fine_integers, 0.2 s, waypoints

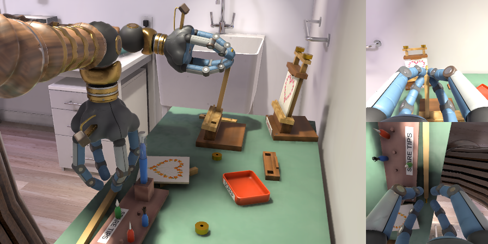R 341 -70 864, 1 0 -100, -65 76 0, 32, tips 0 -26 179, 26 0 179, 0 26 179, -26 0 179. L 585 295 1042, 98 -15 -15, -1 -72 69, 10, tips 0 14 178, 15 0 178, 3 -16 178, -15 3 178. Camera 555 -733 1283, -8 92 -39, 100 9 1
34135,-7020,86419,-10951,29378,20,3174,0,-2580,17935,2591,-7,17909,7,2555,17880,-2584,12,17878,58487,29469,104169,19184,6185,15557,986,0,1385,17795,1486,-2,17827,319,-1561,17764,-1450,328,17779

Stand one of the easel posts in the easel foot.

34162,-6980,86441,-10957,29384,19,3151,0,-2575,17939,2578,-7,17912,6,2557,17887,-2575,12,17882,58080,29579,102394,19300,6223,15456,0,0,-1433,15761,-2711,86,14426,-128,2366,14692,2479,-116,14706
